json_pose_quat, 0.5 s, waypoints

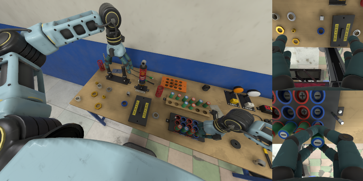R 341 -298 888, 0 0 -100, -1 -100 0, 0, tips 19 -4 131, 19 7 131, -19 6 131, -19 -6 131. L 470 238 1116, 0 0 -100, 0 -100 0, 112, tips 19 66 131, 19 -66 131, -19 -66 131, -19 66 131. Base. Camera 122 23 1447, 55 19 -81, 32 -95 0
{"right": {"position": [0.341, -0.298, 0.888], "rotation": [0.000, -1.000, 0.005, 0.002], "gripper": 0.000, "thumb": [0.019, -0.004, 0.131], "index": [0.019, 0.007, 0.131], "middle": [-0.019, 0.006, 0.131], "ring": [-0.019, -0.006, 0.131]}, "left": {"position": [0.470, 0.238, 1.116], "rotation": [0.000, -1.000, 0.000, 0.001], "gripper": 0.112, "thumb": [0.019, 0.066, 0.131], "index": [0.019, -0.066, 0.131], "middle": [-0.019, -0.066, 0.131], "ring": [-0.019, 0.066, 0.131]}, "base": [0.000, 0.000, 0.000]}

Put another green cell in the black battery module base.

{"right": {"position": [0.340, -0.299, 0.883], "rotation": [0.000, -1.000, 0.005, 0.001], "thumb": [0.018, 0.006, 0.126], "index": [0.019, -0.010, 0.123], "middle": [-0.019, -0.010, 0.123], "ring": [-0.019, 0.010, 0.123]}}
